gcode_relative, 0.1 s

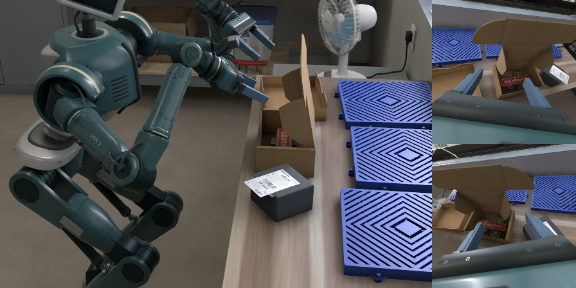R 530 -152 261, 74 39 -55, 47 -88 0, 88. L 499 117 258, 80 -22 -56, -27 -96 0, 88. Base. Camera 780 -1599 948, -21 84 -50, 97 23 -2

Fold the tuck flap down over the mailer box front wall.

T1 G91 G1 X1.3 Y1.0 Z1.3
T2 G91 G1 X0.9 Y0.0 Z1.0
